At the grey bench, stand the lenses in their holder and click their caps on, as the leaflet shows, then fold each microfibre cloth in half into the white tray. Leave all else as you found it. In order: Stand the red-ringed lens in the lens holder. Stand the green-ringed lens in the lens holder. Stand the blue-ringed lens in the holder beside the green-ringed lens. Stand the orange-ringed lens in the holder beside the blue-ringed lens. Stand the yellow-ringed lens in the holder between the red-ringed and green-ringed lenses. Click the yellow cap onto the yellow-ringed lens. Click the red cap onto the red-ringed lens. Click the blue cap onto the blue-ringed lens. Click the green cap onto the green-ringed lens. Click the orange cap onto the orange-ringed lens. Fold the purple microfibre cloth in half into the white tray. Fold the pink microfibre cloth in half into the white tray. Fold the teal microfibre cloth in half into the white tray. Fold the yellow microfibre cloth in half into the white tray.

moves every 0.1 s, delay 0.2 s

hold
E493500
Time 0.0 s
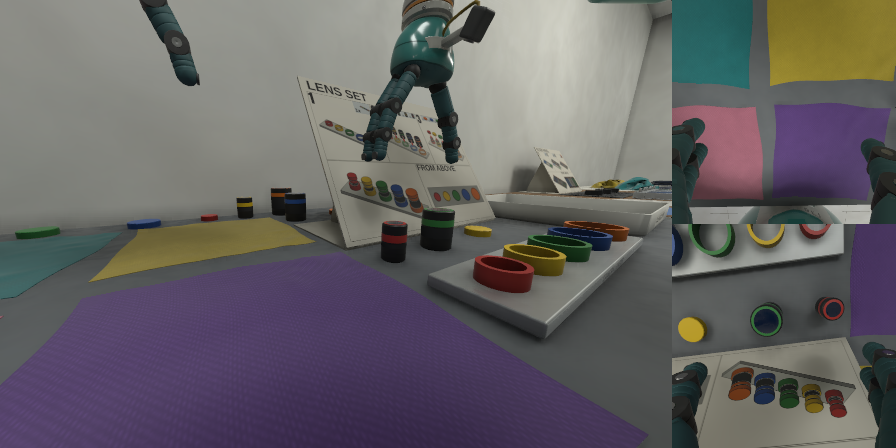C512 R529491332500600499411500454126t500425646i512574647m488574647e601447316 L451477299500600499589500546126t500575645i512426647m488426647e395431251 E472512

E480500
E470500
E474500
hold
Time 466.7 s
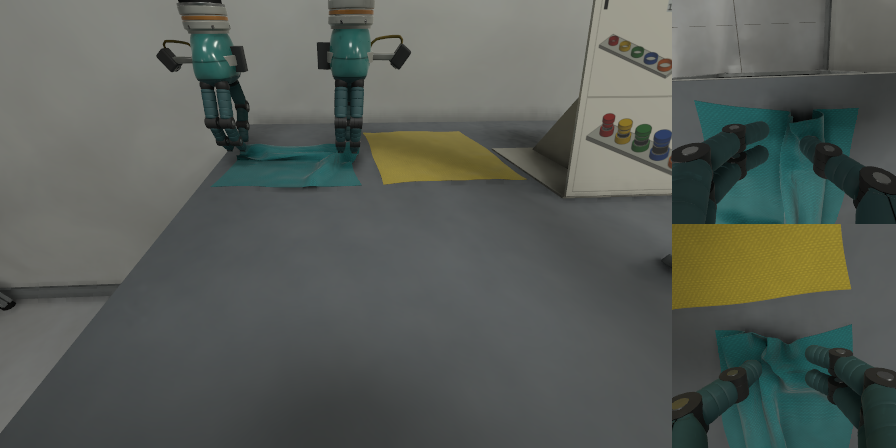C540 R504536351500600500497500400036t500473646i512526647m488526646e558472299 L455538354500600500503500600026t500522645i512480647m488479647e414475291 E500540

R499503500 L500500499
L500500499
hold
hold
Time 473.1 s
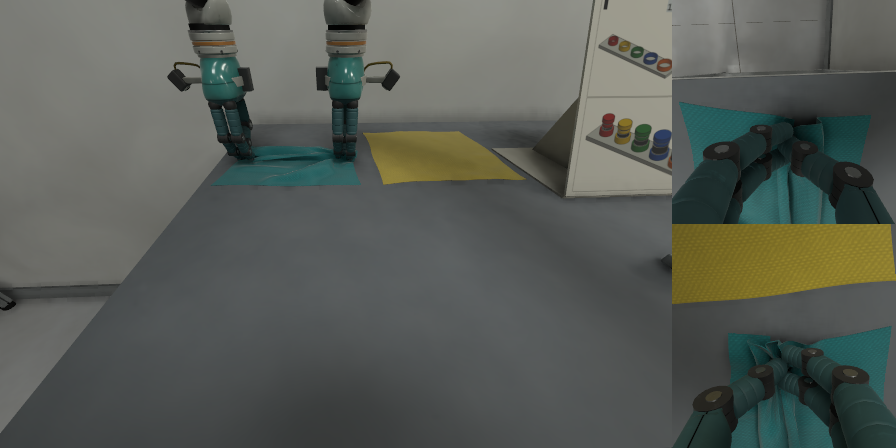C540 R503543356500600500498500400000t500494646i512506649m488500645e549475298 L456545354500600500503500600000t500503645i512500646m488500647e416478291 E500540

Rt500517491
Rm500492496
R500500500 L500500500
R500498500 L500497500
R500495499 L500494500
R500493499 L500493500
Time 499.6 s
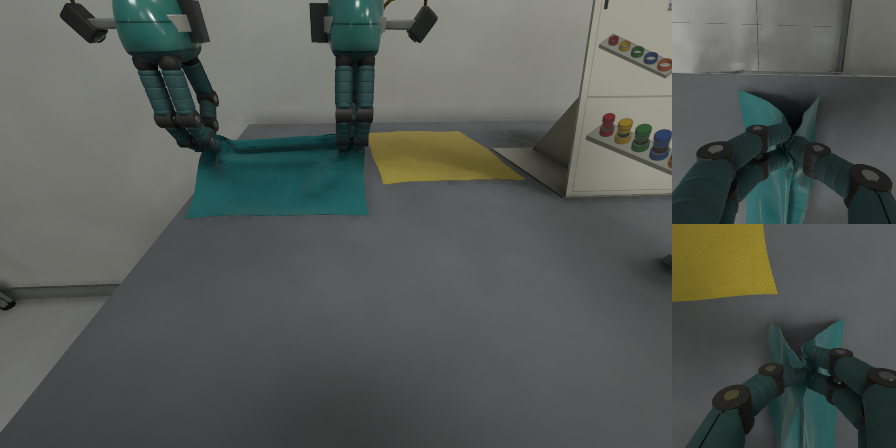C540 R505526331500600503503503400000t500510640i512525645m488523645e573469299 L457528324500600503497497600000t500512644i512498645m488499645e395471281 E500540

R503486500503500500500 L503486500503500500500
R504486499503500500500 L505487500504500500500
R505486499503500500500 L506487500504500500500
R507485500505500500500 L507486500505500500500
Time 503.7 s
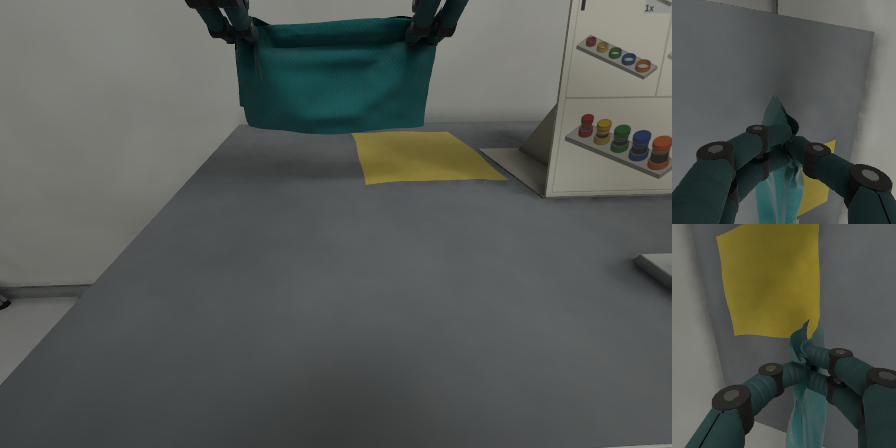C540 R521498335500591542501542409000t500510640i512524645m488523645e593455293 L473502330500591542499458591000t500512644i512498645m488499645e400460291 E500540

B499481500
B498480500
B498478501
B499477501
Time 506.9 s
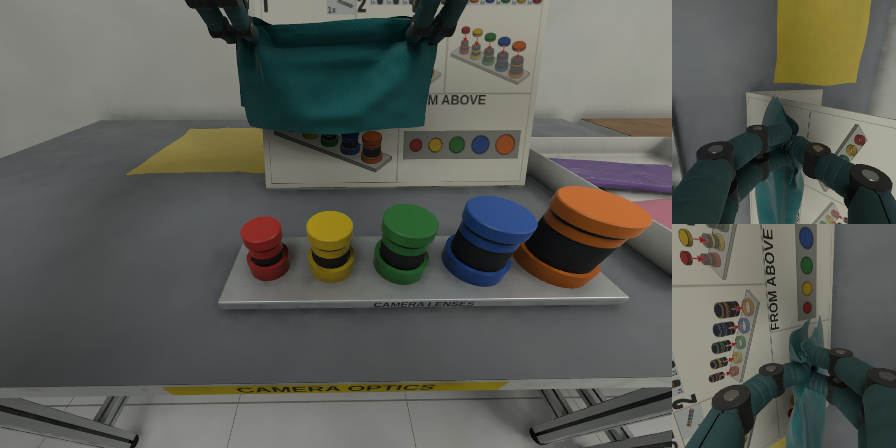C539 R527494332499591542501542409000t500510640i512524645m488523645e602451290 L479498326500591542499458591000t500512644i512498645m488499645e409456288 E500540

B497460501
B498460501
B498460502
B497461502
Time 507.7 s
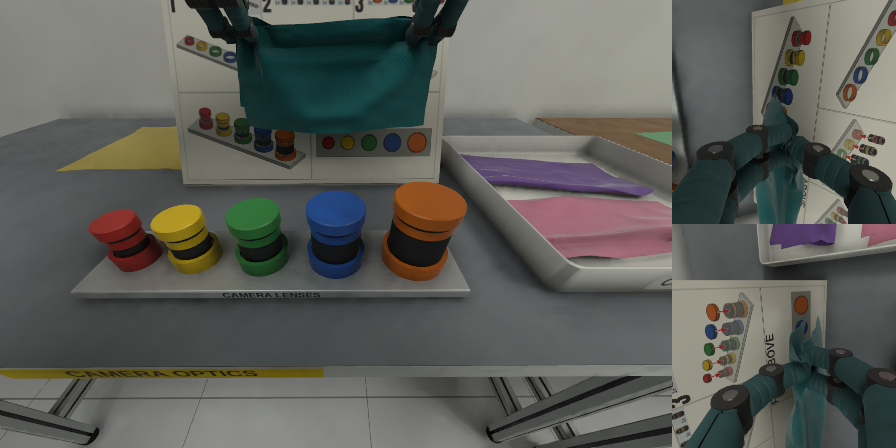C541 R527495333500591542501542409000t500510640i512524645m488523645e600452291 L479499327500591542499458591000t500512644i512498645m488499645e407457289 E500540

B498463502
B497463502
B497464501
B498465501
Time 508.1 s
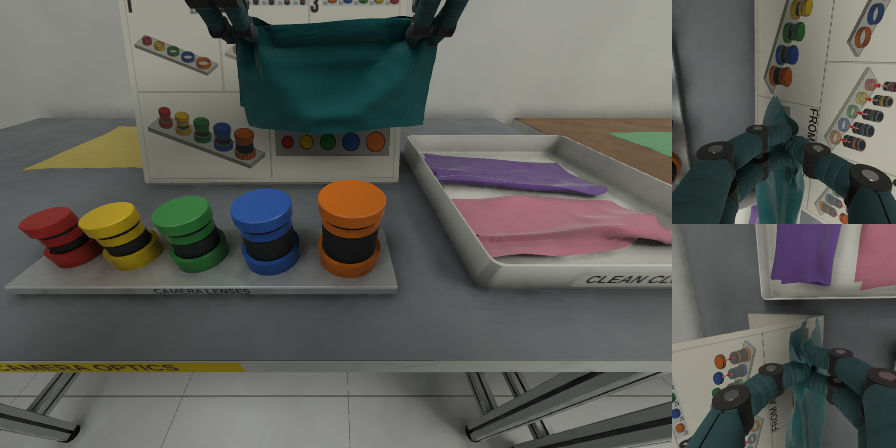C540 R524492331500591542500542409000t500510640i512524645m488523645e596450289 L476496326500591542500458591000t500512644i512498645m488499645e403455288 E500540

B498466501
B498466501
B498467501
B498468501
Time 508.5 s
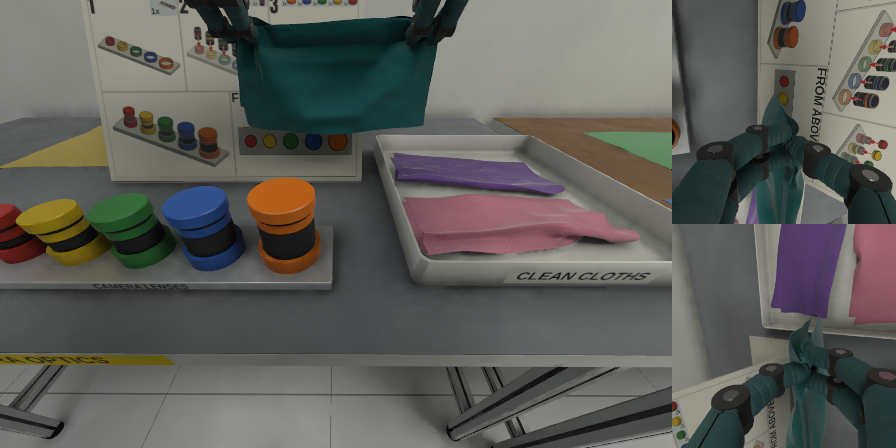C540 R529495332500591542500542409000t500510640i512524645m488523645e602452289 L481498327500591542500458591000t500512644i512498645m488499645e410457289 E500540

B498470501
B498471501
B498471501
B498472501
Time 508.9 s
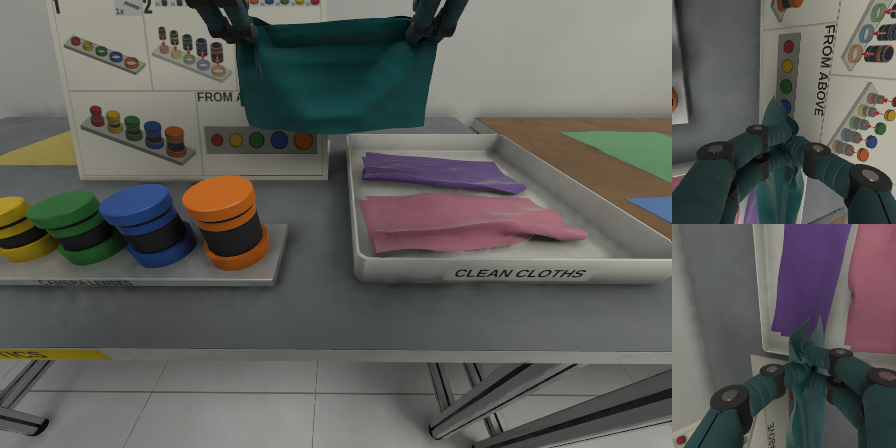C540 R527499329499591542501542409000t500510640i512524645m488523645e599456287 L479503324500591542499458591000t500512644i512498645m488499645e406461285 E500540

B499473501
B499475501
B498476501
B498477501
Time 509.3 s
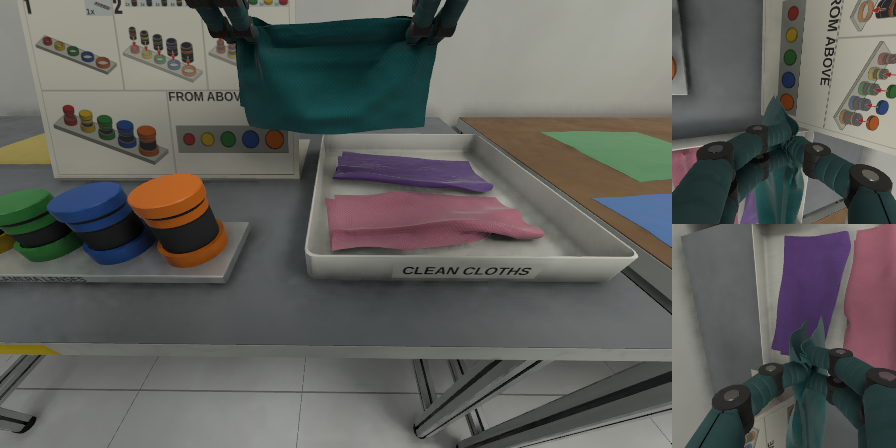C540 R529498334500591542501542409000t500510640i512524645m488523645e601456292 L481502329500591542499458591000t500512644i512498645m488499645e409461291 E500540

B499478501
B499480501
B499481501
B499483501
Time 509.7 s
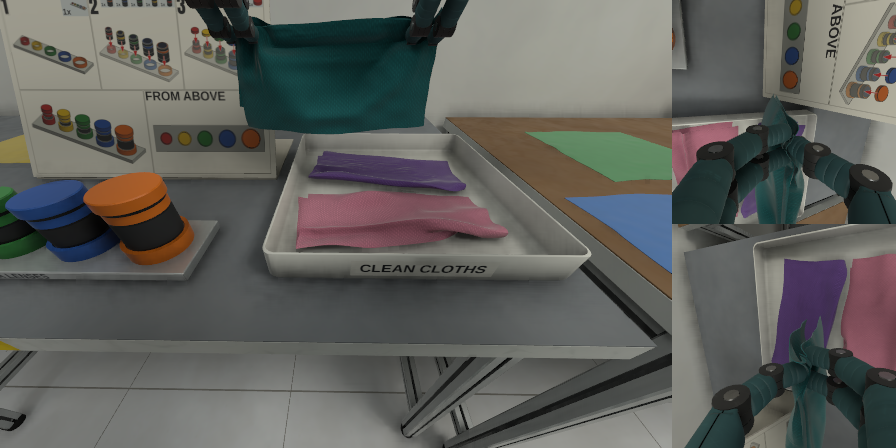C540 R526496333500591542501542409000t500510640i512524645m488523645e598454291 L478500328500591542499458591000t500512644i512498645m488499645e405459290 E500540

B499484500
B499485500
B499486500
B499488501
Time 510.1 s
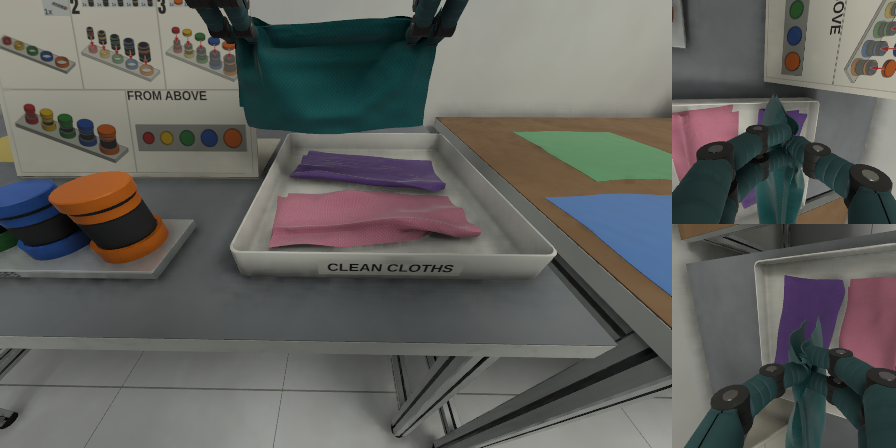C540 R526495331501591542499542409000t500510640i512524645m488523645e597452287 L478499326501591542501458591000t500512644i512498645m488499645e404458290 E500540

B499489501
B499491500
B500493500
B500494500
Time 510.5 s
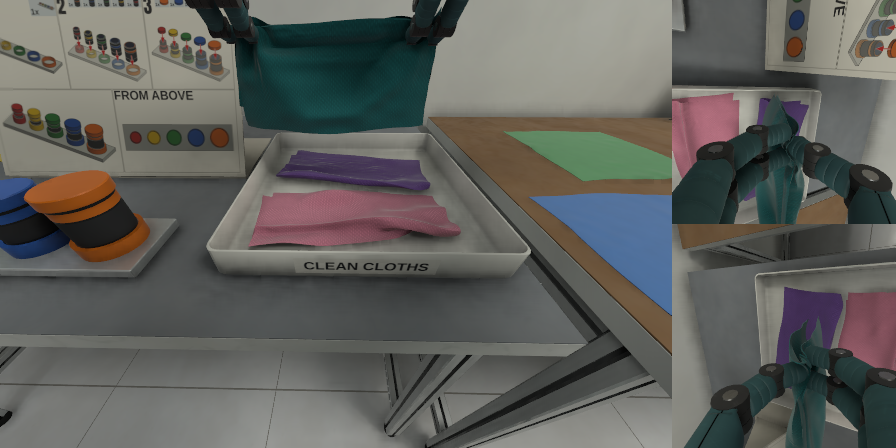C540 R524495332500591542501542409000t500510640i512524645m488523645e596452290 L476499326500591542499458591000t500512644i512498645m488499645e404457288 E500540

B500495500
B500497500
hold
hold
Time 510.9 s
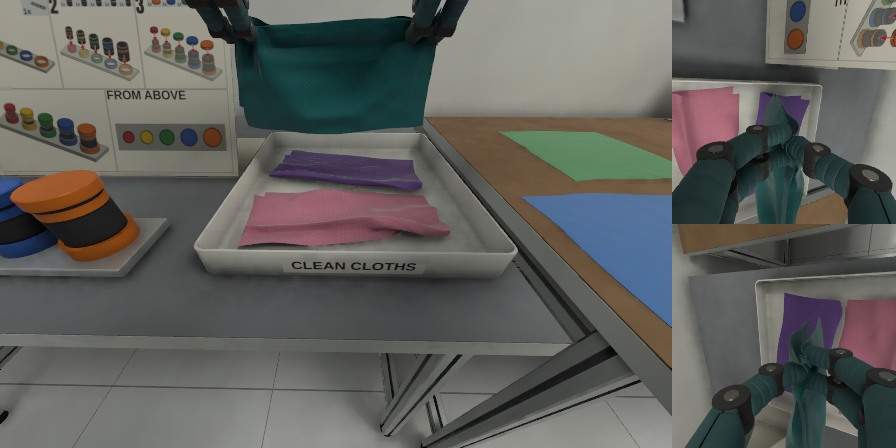C539 R525494333500591542500542409000t500510640i512524645m488523645e597451291 L477498328500591542500458591000t500512644i512498645m488499645e404457290 E500540

hold
hold
hold
hold
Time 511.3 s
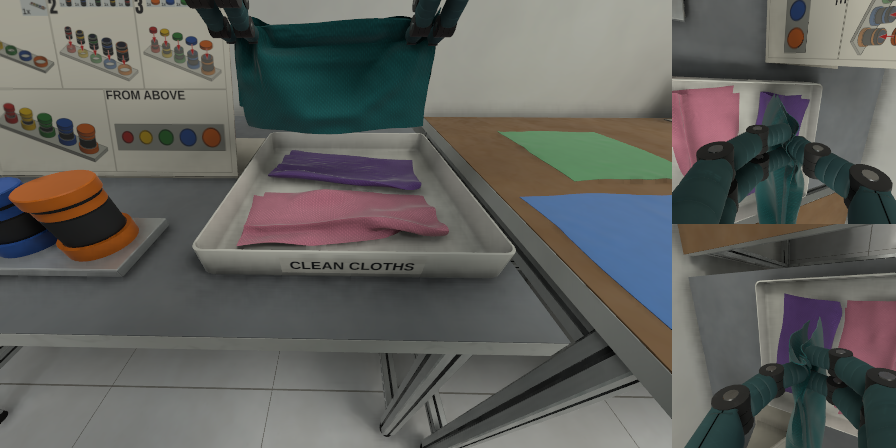C539 R524494333500591542500542409000t500510640i512524645m488523645e596451291 L476498328500591542500458591000t500512644i512498645m488499645e403457290 E500540

R500501501 L500501501
R502504506 L502504505
R504507512 L504507511
R506510516500499500500 L505509515500499500500
R506511517 L505511516
R506511518501499500500 L506511516
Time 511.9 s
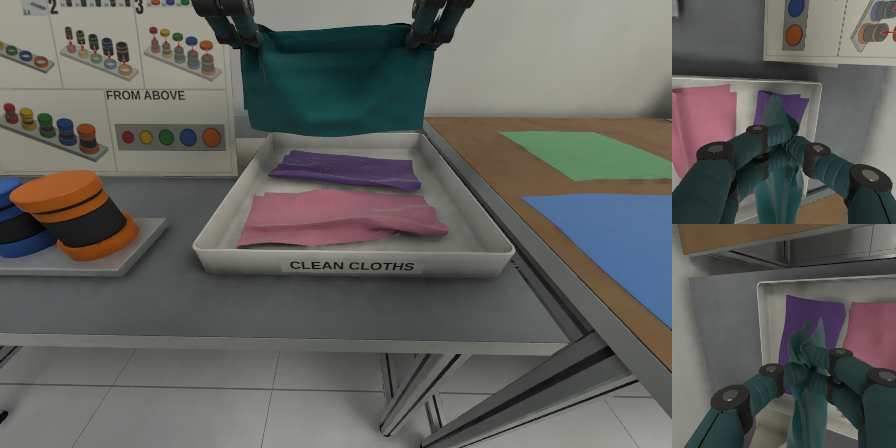C539 R525496336500591542500542409000t500510640i512524645m488523645e596452291 L477500330500591542499458591000t500512644i512498645m488499645e405458291 E500540

R506511518 L506511517
R506512517 L506512516500499500500
R505512517500499500500 L505512516
R504511515 L504510513
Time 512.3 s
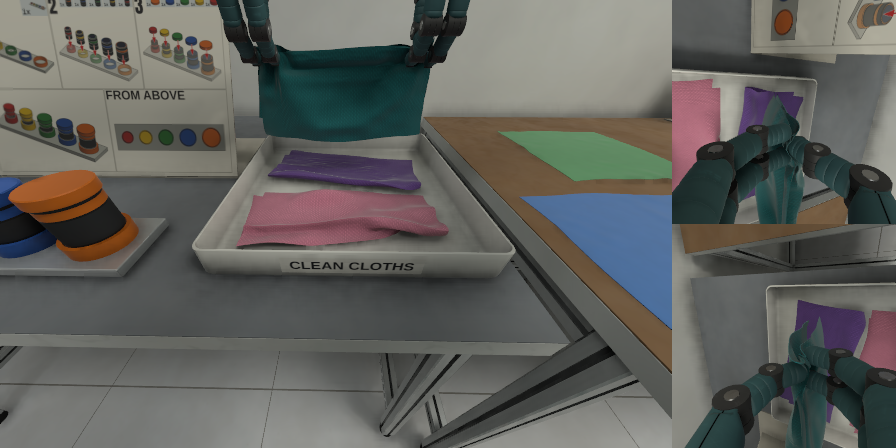C539 R528501344499591542502542409000t500510640i512524645m488523645e597455291 L480504337500591542499458591000t500512644i512498645m488499645e408461292 E500540

R503509512 L502509511501499500500
R502509510501499500500 L502509510
R501509510 L501509509
R500509510 L500509508
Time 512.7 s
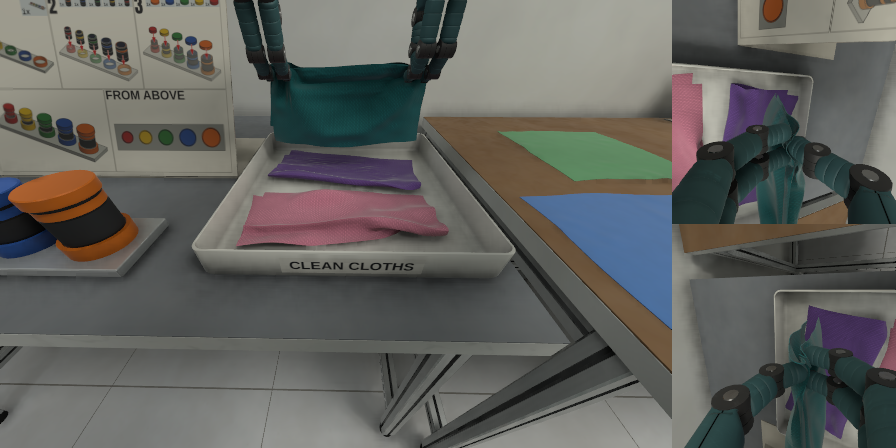C539 R529506350499591542502542409000t500510640i512524645m488523645e596458291 L481509343499591542497458591000t500512644i512498645m488499645e412463294 E500540

R500509509500499500500 L500509508500499500500
R500509507 L500508507
R500508506 L501507505
R500506504 L501507503
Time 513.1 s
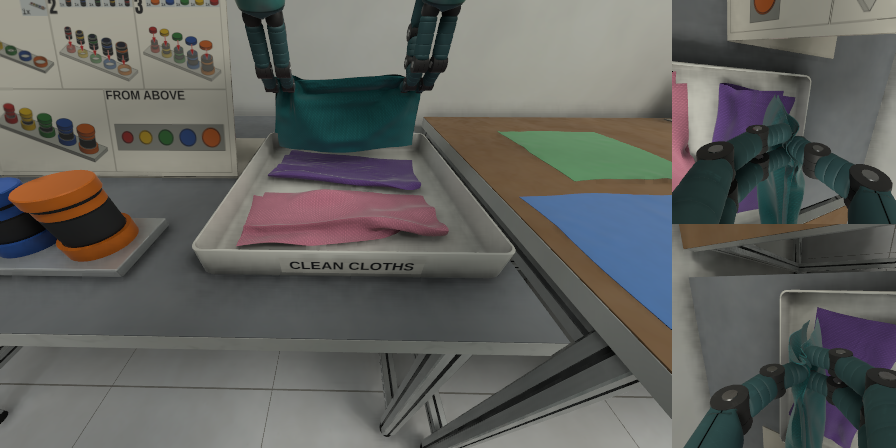C539 R529510354498591542504542409000t500510640i512524645m488523645e595460291 L481513347498591542497458591000t500512644i512498645m488499645e413465294 E500540

R500506502 L500507502
R500506501 L500506501
R500506500 L500505501
R500504500 L500503500
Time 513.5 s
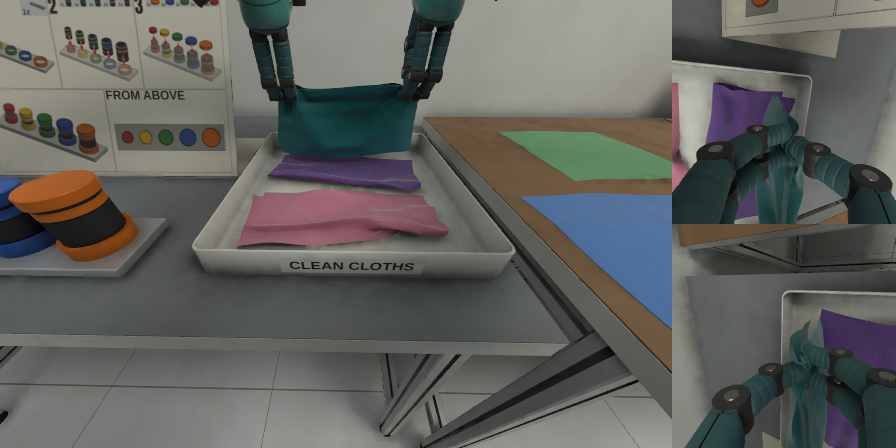C539 R530513356498591542504542410000t500510640i512524645m488523645e594462292 L482516349498591542496458591000t500512644i512498645m488499645e414467294 E500540

hold
hold
hold
hold
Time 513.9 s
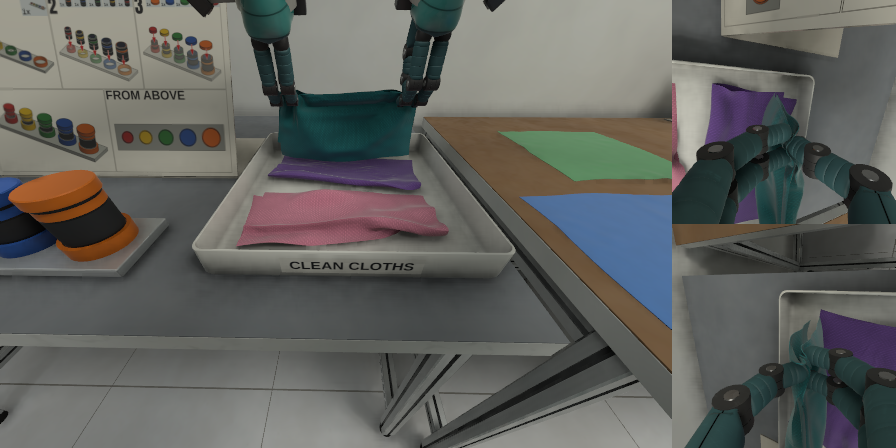C539 R530515356498591542504542410000t500510640i512524645m488523645e594463292 L482518349498591542496458591000t500512644i512498645m488499645e414468294 E500540

hold
R500502500 L500502500
R500504499 L500505500
R500506499 L500506500
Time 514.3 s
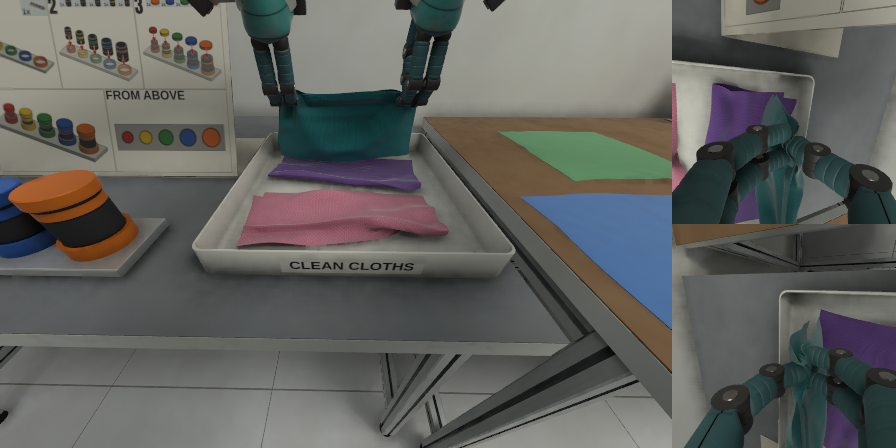C539 R530515356498591542504542410000t500510640i512524645m488523645e594463292 L482518349498591542496458591000t500512644i512498645m488499645e414468294 E500540

R500505499 L500505500
R500505498 L500505499
R500505497500501500500 L500505499500501500500
R500505497 L500505498
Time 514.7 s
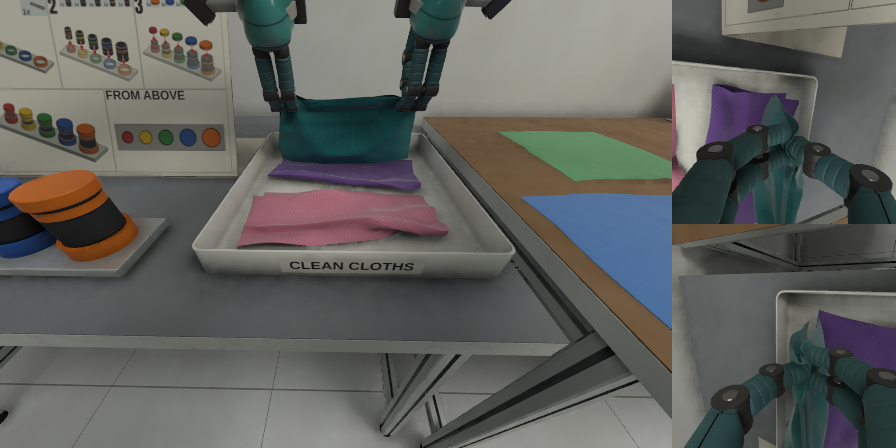C539 R530517356498590543504543410000t500510640i512524645m488523645e594464292 L482520349498591542496458591000t500512644i512498645m488499645e414469294 E500540

R500504496 L499505497
R500504496500501500500 L499505497500501499500
R500503496500501499500 L500504497
hold
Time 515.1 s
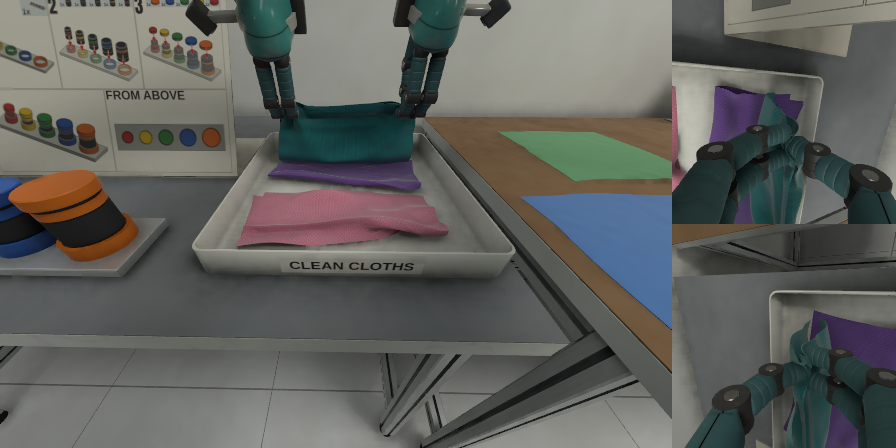C539 R530519354499590543503543410000t500510640i512524645m488523645e595465291 L482523348499591542497458591000t500512644i512498645m488499645e413470293 E500540

hold
R500500500
hold
hold
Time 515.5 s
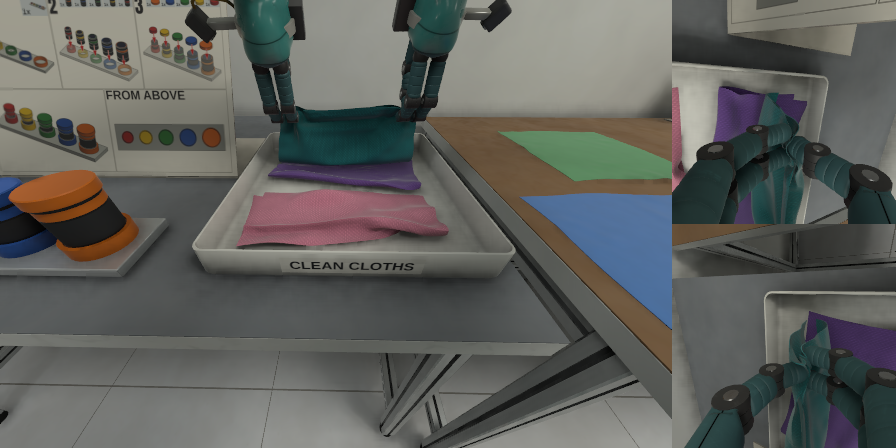C539 R530520354500590543503543410000t500510640i512524645m488523645e595465291 L482523347500591542498458591000t500512644i512498645m488499645e413471293 E500540

R500500500500501500500 L500500501500501500500
R500500500500502500500 L500500503500502500500
R500500499500502500500 L499500504500502500500
R501500499500502500500 L500500503500502500500
R501500500500502501500 L500500503500502500500
R500500500500502501500 L500500503500502500500
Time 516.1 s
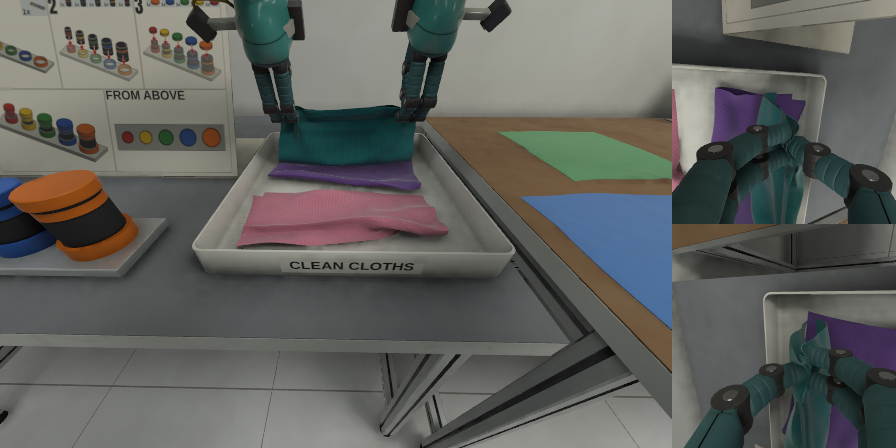C539 R530520353501591543500543409000t500510640i512524645m488523645e594466292 L481523349501591542500458591000t500512644i512498645m488499645e413471293 E500540

R500501499500502500500 L500500503500502500500
R500501499500502500500 L500500503500502500500
R500500500500502500500 L500500503500502500500
R500500500500502500500 L500499503501502500500
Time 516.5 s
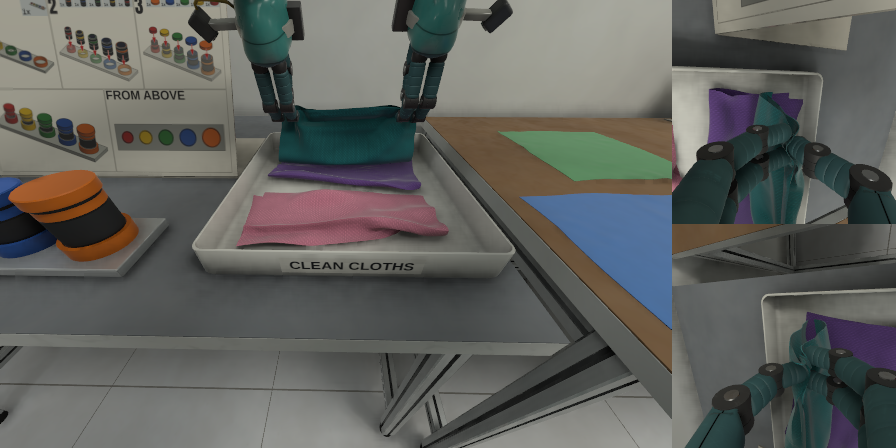C539 R530520353501591543497543410000t500510640i512524645m488523645e594466292 L482523350502591542502458591000t500512644i512498645m488499645e413471293 E500540

R500500499500502500500 L500499503501502500500
R500500499500502500500 L500500503500502500500
R500500499500502500500 L500501502500502500500
R500501500500502500500 L500501502500502500500
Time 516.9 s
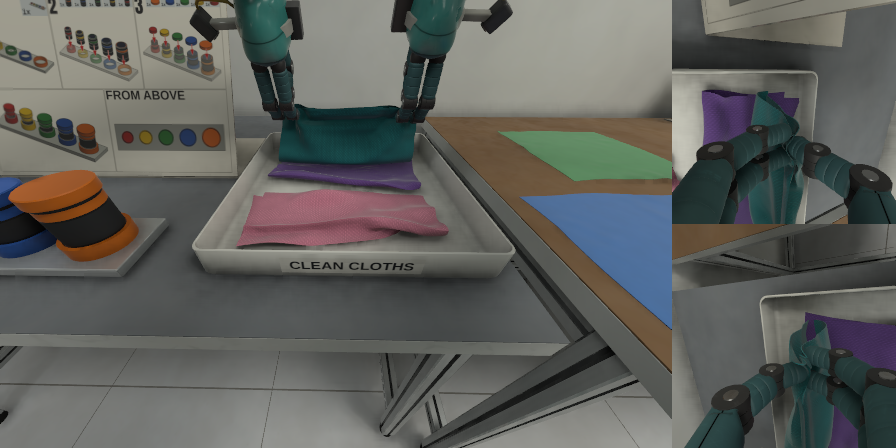C539 R530520353503591542495543410000t500510640i512524645m488523645e594466292 L482523351503590543505457590000t500512644i512498645m488499645e412470293 E500540

R500501500500502500500 L500501502500502500500
R500501499500502500500 L500501502500502500500
L500501502500502500500
R500501499500501500500 L500501502
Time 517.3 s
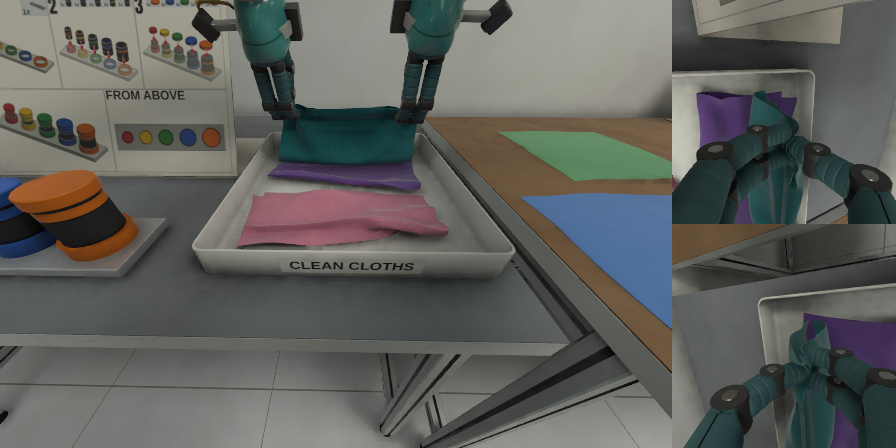C539 R530520353504591542492542410000t500510640i512524645m488523645e593466292 L482524352504590542508457590000t500512644i512498645m488499645e412470293 E500540

R500501499500502500500 L500501502500501500500
R500501499500502500500 L500502502500502500500
R500501499500502499500 L500502502500502500500
L500501502500502500500
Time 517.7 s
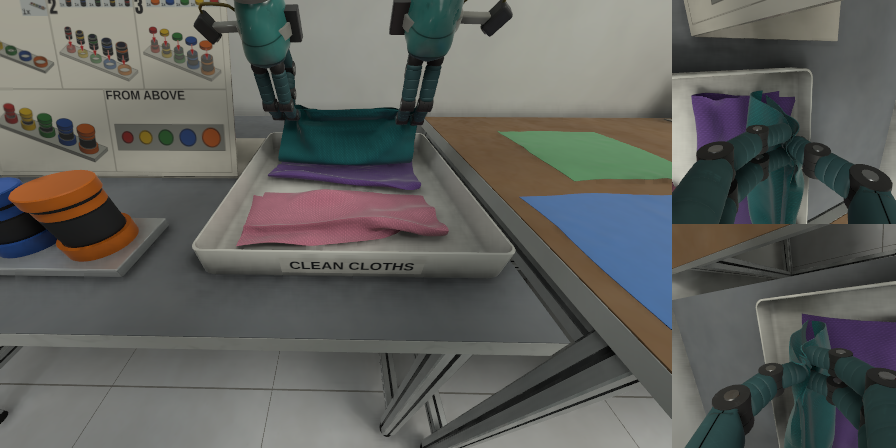C539 R530521352505590542489543410000t500510640i512524645m488523645e593466292 L482524353505590542510457590000t500512644i512498645m488499645e412471293 E500540

R499500500500501500500
R500500500
hold
hold
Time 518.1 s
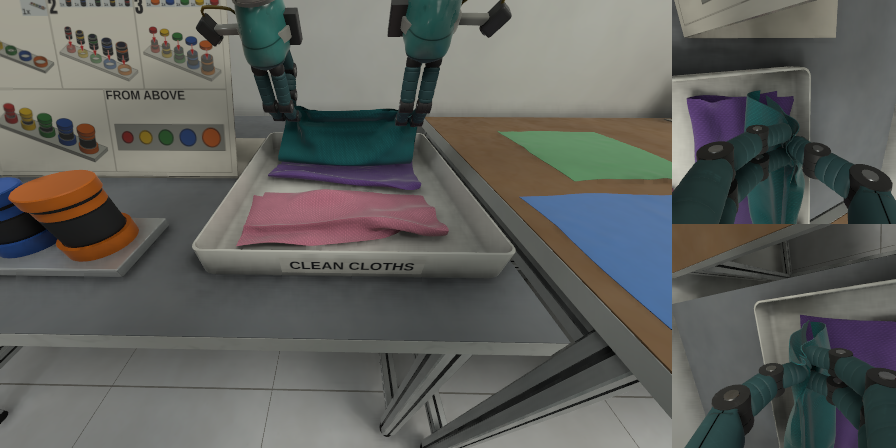C539 R530521352507590542488543410000t500510640i512524645m488523645e592467292 L482524354506591542513457590000t500512644i512498645m488499645e412471293 E500540

hold
R500502500 L500502499
R500503499500499500500 L500504498500499500500
R500504498 L500504498
R500503498500499500500 L500503497
